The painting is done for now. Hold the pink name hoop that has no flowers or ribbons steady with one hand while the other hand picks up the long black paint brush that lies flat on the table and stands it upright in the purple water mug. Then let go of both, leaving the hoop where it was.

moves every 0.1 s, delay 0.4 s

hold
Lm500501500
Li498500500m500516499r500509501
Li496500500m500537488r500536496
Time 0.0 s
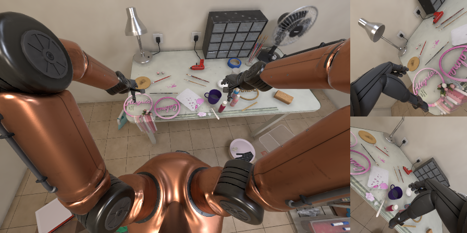C561 R560619344500600500495500600080t513490603i518589604m503590605r489590602e561521263 L448637358500600499505499400081t513510603i518411604m503411605r489410602e446530286

Li496500500m501547468r502553473
Li497500500m502535463r502543457
Lm501515474r502520463
hold
Lm500501495r500501494
Lm500500496r500499496
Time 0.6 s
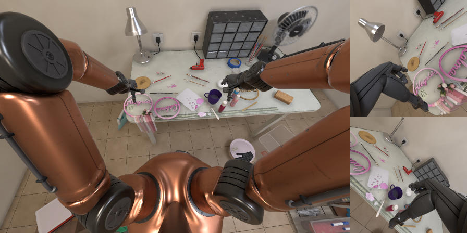C561 R560619344500600500495500600080t513490603i518589604m503590605r489590602e561521263 L448637358500600500505500400064t513510603i514411604m504456584r490458587e446530286

Rm500499500
Ri498500500m500484499r500491501 Lr500499498
Ri496500500m500463488r500464495
Ri496500500m501453468r502447473
Ri497500500m502465463r502458456
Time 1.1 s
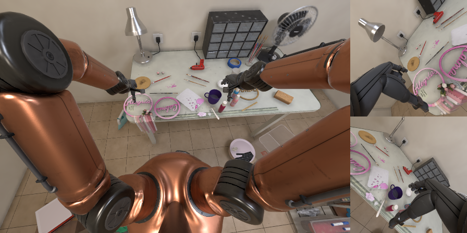C561 R560619344500600500495500600080t513490603i518589604m503590605r489590602e561521263 L448637358500600500505500400061t513511603i513411604m505464563r491467557e446530286

Rm501485474
hold
Rm500499495r500499494
Rt500501500i500499500m500500496r500500496 Lt500499500i500501500
R494503504t500508501i500491500 L502502500500501500500t500492501i500509500
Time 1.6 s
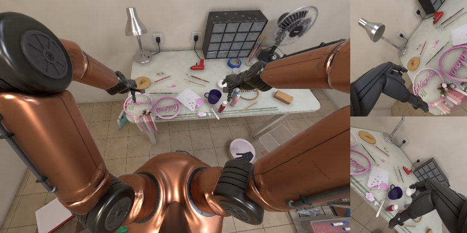C561 R560619344500600500495500600061t513490603i513589604m505538572r491534568e561521263 L448637358500600500505500400061t513511603i513411604m505463563r491466556e446530286

R485509509t500512496i500486493 L505507499500503500500t500488496i500514493
R476516516501501501500t500514490i500485487 L509513499500504500500t500486490i500515487
R466522522t500512487i500489488 L512518498500506500500t500488487i500511488
R461526525501501502500t500511490i500490494 L515520498500507500500t500489490i500510494
R459526525t501511495i501490498 L515520498500507500500t501489495i501510498
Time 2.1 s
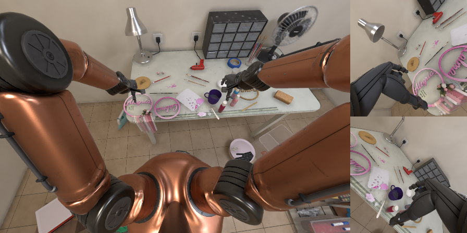C561 R557621347500600500495500600047t513497604i513578603m505537563r491534556e559521267 L449638358500600500503500400048t513503604i513422603m505463563r491466556e445531287

R460525525501501502500t501510498i502488500 L515520498500507500500t501489498i501505500
R460525525t501511500i501495500 L514520497500507500500t501495500i501505500
R461526525501501501500t501508500i501495500 L514520498500507500500t500499500
R460525525502501502500t499498499i500497498m500500499r500500499 L514520498500507500500
R460525525t500505497i502488495m501500497r500500498 L514520498500507499500t500499500i500501500
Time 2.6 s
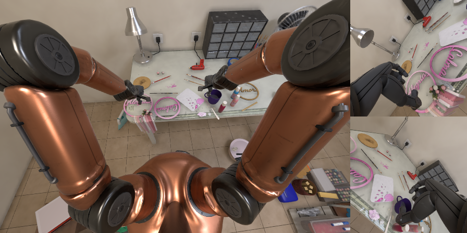C561 R539633358498600501497499600022t514514591i514562592m505537563r491534556e552526283 L456648357500600500492500400022t514486591i514438592m505463563r491466556e443535292

R461525525501501501500t500500499i500499501m501500500r500500499 L514520498500507499500t500499499i500502499
R460525525501501501500t500501501i499502502m500500501 L513521498501507500500t500493498i501508497m500500498r500500498
R460525525501501502500t500500501i499501501 L513521498500507500500t500497499i500503499m500500499r500500499
R461525525i499502501r500500501 L513521498500507500500t500499500i499498501
R461525525502501502500i500501500 L514521498500507500500m500500501r500500501
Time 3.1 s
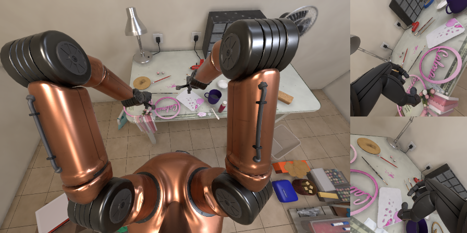C561 R518647373496600503498497600008t514523589i516550589m505537561r491534555e535538301 L464659356500600499479499402017t514482591i514441592m505463563r491466556e442543300

R461525524 L512521498500507500500
R462526524501501501500i500501500 L512521498500507500500i500499500
R461528524501501502500 L511522498501507500500
R463530523 L510523499501507500500
R466532522502500501500 L509522499500506500500
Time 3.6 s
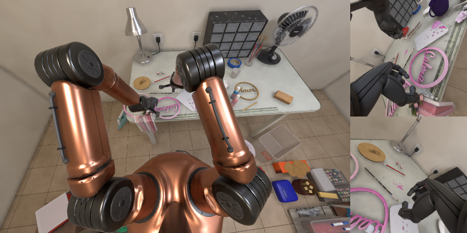C561 R497661388493600505501496600009t514524590i515554592m505537562r491534556e515557311 L471671355500600500466500406013t514479590i514442591m505464562r491466555e442553308

R468534520502501501500 L508522499500506500500
R475533514501501502500 L505519499500505500500
R484527507 L503514499
R494518503 L502509499
R498510501 L500505499
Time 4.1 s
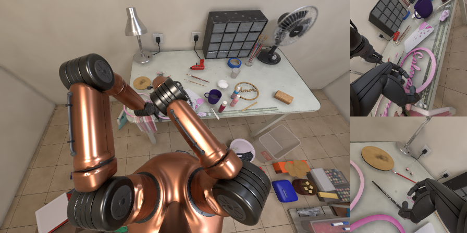C561 R477680403491599506503494600009t514524590i515555592m505537562r491534556e493593311 L477684354500600500454500411014t514479590i514442591m505464562r491466556e443566316

R500504500
R500501500 L500500500
hold
hold
hold
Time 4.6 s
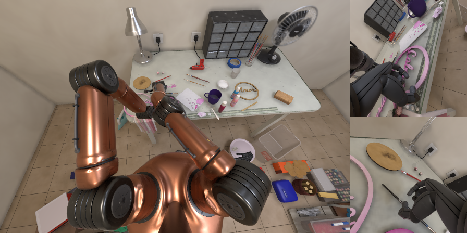C561 R472689405490599507503493600009t514524590i515555592m505537562r491534556e493607311 L478689354500600500452500412014t514479590i514442591m505464562r491466556e443571317

hold
hold
R501499500
hold
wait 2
R501502500 L499503501
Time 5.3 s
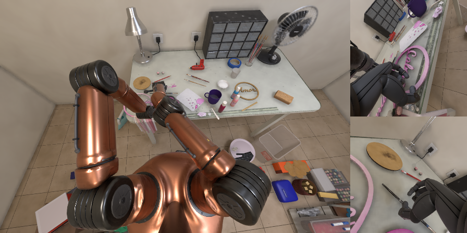C561 R472689405490599507503493600009t514524590i515555592m505537562r491534556e494608311 L478689354500600500452500412014t514479590i514442591m505464562r491466556e443571317

R503507501 L499508502
R504512502 L499512502
R503514501 L500513502
R502513500 L500512501
R500510500 L500510500
R500507500 L500507499
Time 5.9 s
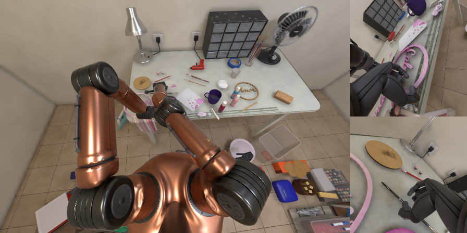C561 R473691405490599507503493600009t514524590i515555592m505537562r491534556e494609312 L477691354500600500452500412014t514479590i514442591m505464562r491466556e443572318

R500506499t501500501 L500505499
R501505500 L500504499
R501504500 L500503499t501500501
Lt501496501i500503501
Rt501499503
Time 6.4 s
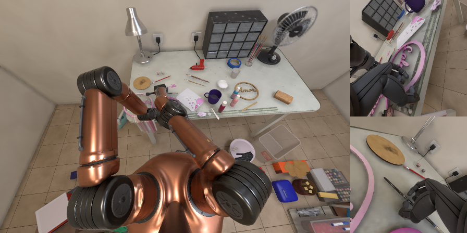C561 R473696406489599508503493600008t514524589i515555592m505537562r491534556e497615313 L477696356500600501452501412014t514479590i514442590m505464562r491466556e443578320

Li500504501
R500503500 Lt500497501i500504501
L499503499i500504501
Lt500503501i500504501
L499503499t500503500i500504501
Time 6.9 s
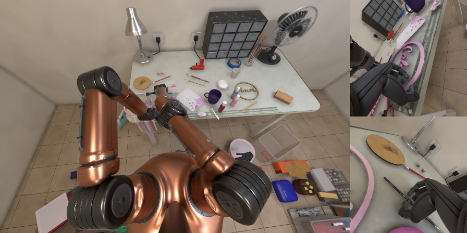C561 R473695406490599507503493600008t514524590i515555592m505537562r491534556e497616313 L477696356500600501452501412010t514477590i514444591m505464562r491466556e443578320

Li501504500
Li501504501
Li500504501
R500503499 Li500504501
Li500504501
Rt502499502 L499503498i500504501
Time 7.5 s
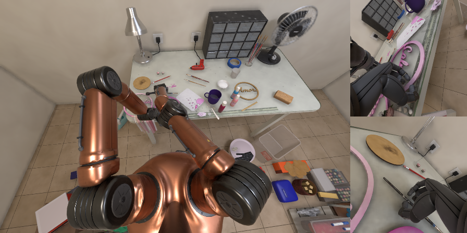C561 R473695406490599507503493600009t514524590i515555592m505537562r491534556e497615313 L477696355500600501452501412007t514477590i515450591m505464562r491466556e442578320

Lt500499500i500501500
Lt500496499i500502498m500500499r500500498
R500504499i500499500 Lt501493498i501504497m500500497
Rt500504500i500495500 Lr500500497
Lm500500497
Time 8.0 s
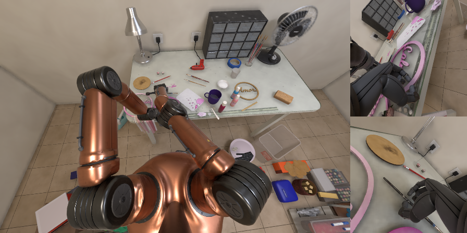C561 R473695406490599507503493600008t514524591i515555592m505537562r491534556e497615312 L477696355500600501452501412006t514478590i516456591m505464562r491466556e442578320

Ri501495500 Lt500497498m500500497r500500498
Rt500502500i501495500 Lr500500498
Ri501495500 Lm500500497r500500498
Rt500497501i500495500
Ri500495499 Lm500500498r500499498
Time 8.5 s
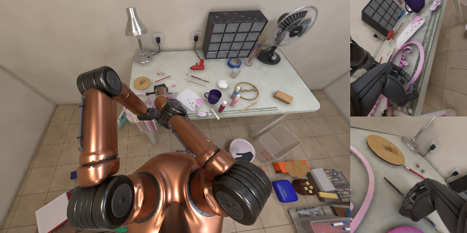C561 R473695406489599507503493600004t514527590i515551592m505536562r491534556e497615313 L477696355500600501452501412003t515474590i516454591m505464559r491466552e443578320

Rt500501500i500498499r500500499 Lm500500498r500499498
Rt501505499i501496498m500500498r500500498
R501504500m500500497r500500497 L500502500m500499498r500499498
Rt500503499
Rt500503499m500500497r500500498
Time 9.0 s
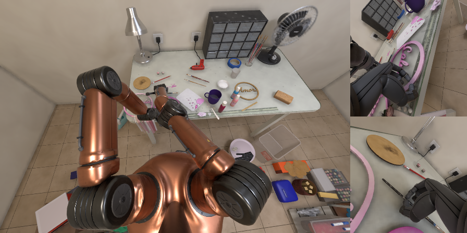C561 R473695406489599507503493600000t515528590i516544592m505536562r491534555e497615312 L477696355500600501452501412003t515475590i516454591m505464554r491465549e443577320

Rt500503500r500501498 L500503499
Rm500500498
hold
hold
R501495500
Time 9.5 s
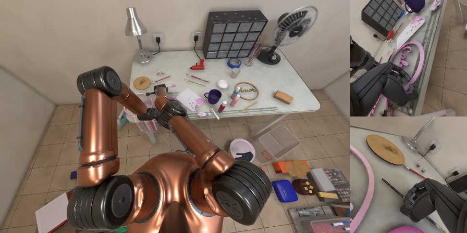C561 R473696406489599507503493600000t515529589i516543591m505537558r491534552e497616312 L477696355500600501452501412004t515475590i516454591m505463553r491464547e443577320

R503487501500500501500
R507476502500501506500t500504499i500496498m500500499r500500499
R513467502500503510500t501505498i501495497
R521465500499504512500t501506498i501494497m500501498r500501498 L500502499
R528467498499503512500t501507497i501493496
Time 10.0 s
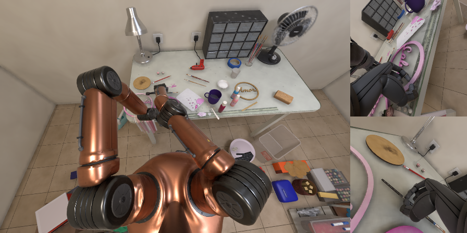C561 R474694406489599507503493600000t515530590i516543592m505537557r491535551e497614312 L477696355500600501452501412004t515475590i516454591m505463553r491464547e443577320

R532466497499503513500t501506497i501494496m500500498r500501498
R534464496499504515500t501507497i502493496m500500498r500501498 L500503499
R537464496499504516500
R539465497499504516500i499493495
R540467496499504516500 L500502499
